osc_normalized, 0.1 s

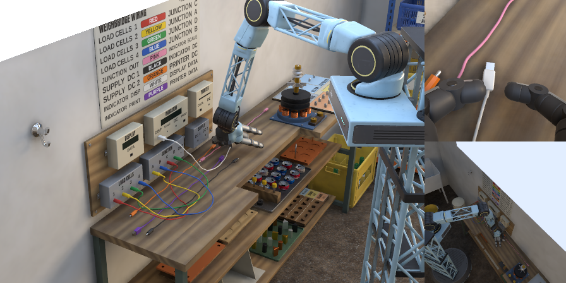R 472 -624 826, -11 -66 -74, -99 3 13, 20, tips 0 -23 158, 30 124 157, 0 21 160, -30 125 157. Base. Camera 537 1766 2041, 1 -89 -45, -100 -1 1

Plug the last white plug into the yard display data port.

[0.011, 0.009, -0.026, 0.004, -0.001, -0.022, 0.69, 0.000, 0.000, 0.000, 0.000, 0.000, 0.000, 0.000, 0.000, 0.000, 0.000, 0.000, 0.000, 0.000, 0.000, 0.000]
